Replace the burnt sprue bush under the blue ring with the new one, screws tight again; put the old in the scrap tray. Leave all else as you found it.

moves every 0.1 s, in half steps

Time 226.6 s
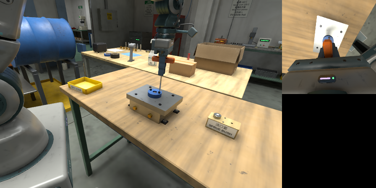C527 R520544380500600500455500411017e453447336

R500500500500624500500
R500500500500624500500
R500498500500624500500
R500500500500626500500
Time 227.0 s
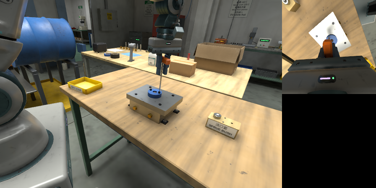C527 R520544380500600500402500478017e451447339

R500500500500616500500
R500500500500574500500
R500498500500530500500
hold
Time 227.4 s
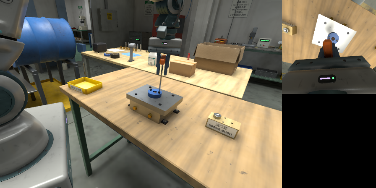C527 R520544380500600500403500523017e450448341

hold
R500502498
R500506498
R500510500
R500512500500492500500
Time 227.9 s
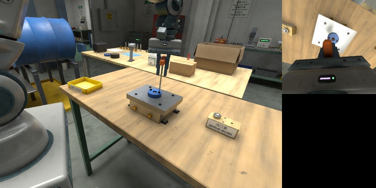C527 R520545380500600500403500523017e450448341

R500508500500452500500
R500504500500406500500
R500504498500380500500
R500504498500376500500
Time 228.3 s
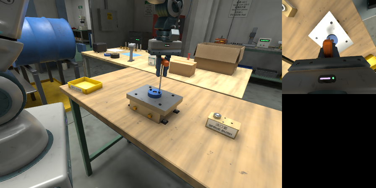C527 R519546380500600500405500469017e451448339

R500504498500374500500
R500504498498374500500
R500504498498374500500
R500504498500374500500
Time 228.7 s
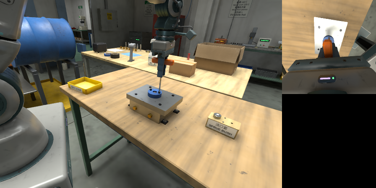C527 R519545380500600500464500407017e453447336

R502504498500374500500
R502504498500374500500
R502504500498374500500
R502504500500374500500
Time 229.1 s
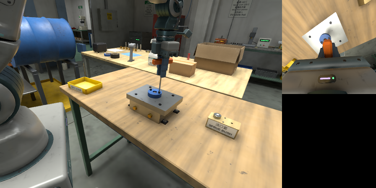C527 R519545379500600500550500413017e456447333

R502504500500374500500
R502504500500376500500
R502504500500376498500
R500504500502374500500
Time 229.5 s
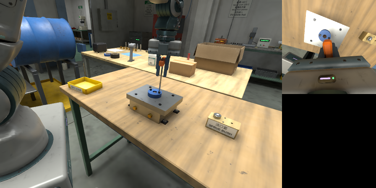C527 R520545379500600500599500483017e458448330

R500504500502374500500
R500504500500374500500
R500504500500374500500
R500504500500374500500
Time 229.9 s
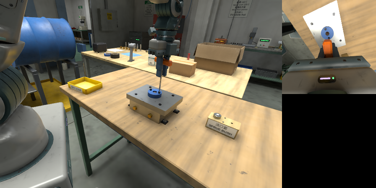C527 R520545379500600500582500557017e460448327

R500504500500374500500
R500504500500374500500
R500504500500374502500
R500504500500382502500
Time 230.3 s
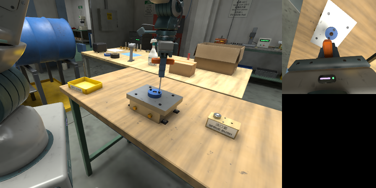C527 R520545380500600500496500600017e463449323

R500504500500424500500
R500504498500468500500
hold
hold
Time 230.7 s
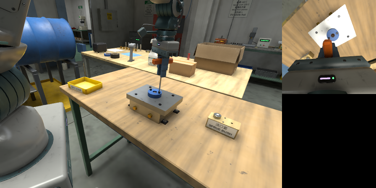C527 R520545380500600500463500593017e465449321

R500496500
R500488500498508500500
R500486500498550500500
R500494498500594500500
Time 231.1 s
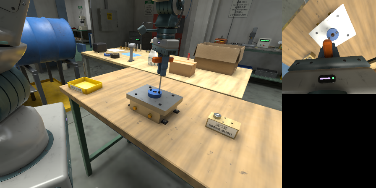C527 R520544380500600500468500595017e464449322

R500500500500618500500
R500500500500624500500
R500498500500624498500
R500498500500624498500
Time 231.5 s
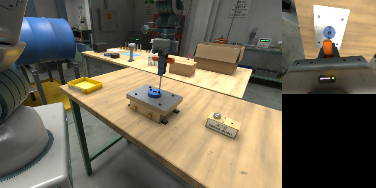C527 R520544379500600500558500582017e460448325

R500500500500624500500
R500500500500624500500
R500500500500624500500
R500498500500624500500
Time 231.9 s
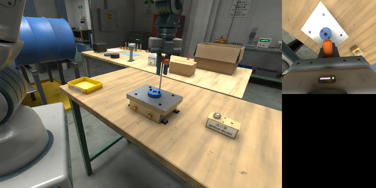C527 R520544379500600500600500507017e458447329

R500500500500624500500
R500500500500624500500
R500500500500624500500
R500500500500624500500
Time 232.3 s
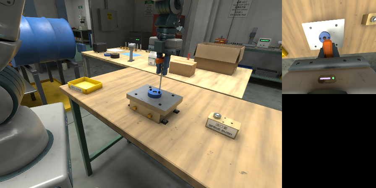C527 R520544380500600500576500435017e456447332

R500500500500624500500
R498500500500624500500
R500498500500624500500
R500500500500624500500
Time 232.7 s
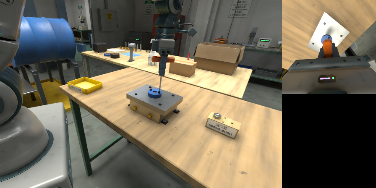C527 R520544380500600500487500401017e454447335

R500500500500624500500
R500500500500624500500
R500498500500624500500
R500500500500624500500
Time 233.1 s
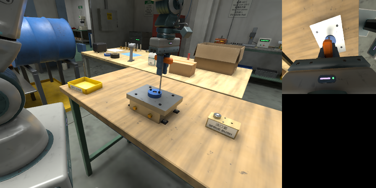C527 R520544380500600500421500438017e452447338

R500500500500624500500
R500500500500616500500
R500500500500576500500
hold
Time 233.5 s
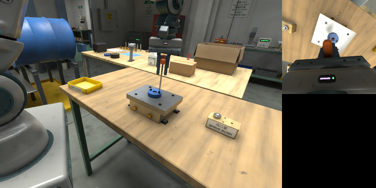C527 R520544380500600500402500520017e450448340

hold
R500498500500500500500
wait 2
R500502500
R500504500
